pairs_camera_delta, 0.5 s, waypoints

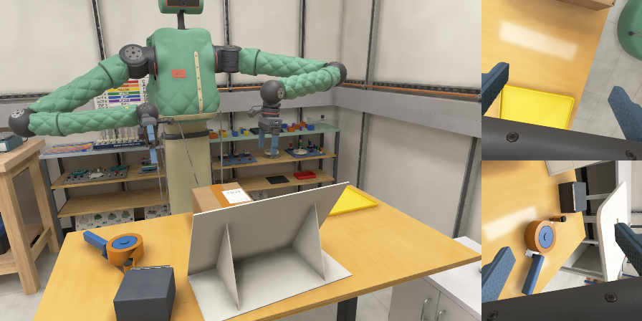R -318 -35 1116, 28 74 -61, 14 -66 -74, 110. L 101 -48 1174, -7 96 26, -31 -27 91, 110. Base. Camera 570, -3 -95 -30

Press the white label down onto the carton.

R: position x=+0 y=-1 z=+1 | L: position x=-1 y=-1 z=+1 | base forward=+0 left=+0 turn_left=+0.0
